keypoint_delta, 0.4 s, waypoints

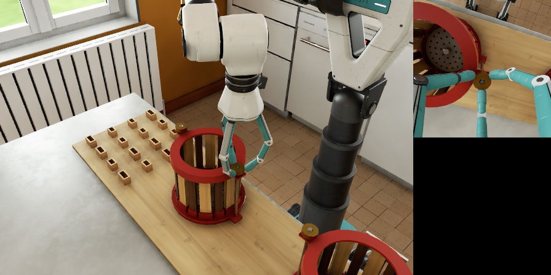R 58 547 584, 0 100 0, 44 0 -90, 26, tips 0 -19 199, 16 10 199, -17 9 200. Base. Camera 1635, -1 62 78, 100 2 0

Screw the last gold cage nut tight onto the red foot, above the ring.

R500500500499500507501500492t500497500i504502500m496502500 B500500500
